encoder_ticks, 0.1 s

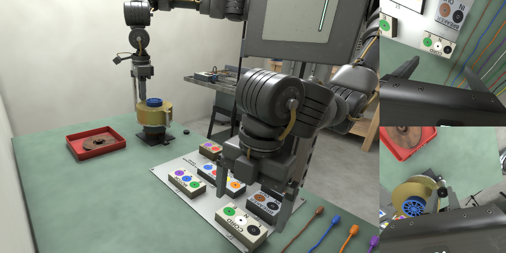R joints 101 61 -118 113 -71 -2 -14, 438 -425 1009, 0 0 -100, -44 -90 0, 23. L joints 42 -9 0 67 -18 -110 23, 641 153 959, 0 0 -100, 0 100 0, 110. Torso joints 862. Base. Camera 956 278 1253, -69 -60 -40, -67 74 3
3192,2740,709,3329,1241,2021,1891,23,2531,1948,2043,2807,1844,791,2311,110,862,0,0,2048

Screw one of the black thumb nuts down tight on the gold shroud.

3185,2740,719,3329,1236,2019,2238,0,2530,1948,2043,2807,1844,792,2311,110,863,0,0,2048
